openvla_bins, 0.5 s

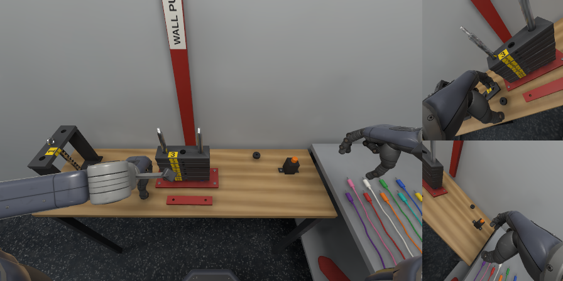R 365 52 446, -1 67 74, -26 -72 65, 63, tips 15 8 124, 24 86 126, 7 86 126, -10 40 66, -22 39 59. L -201 128 555, -8 67 74, 14 74 -66, 69, tips 15 -5 124, 24 -88 125, 6 -89 125, -10 -40 66, -21 -39 59. Base. Head 0 48. Camera 1416, 0 -67 -74

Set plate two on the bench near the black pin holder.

128 128 128 128 128 128 168 128 128 128 128 128 128 128 128 128 128 128 128 128 128 128 50 139 175 129 125 113 182 128 128 128 128 128 128 128 128 128 128 128 128 128 128 128 128 128 128 128 128
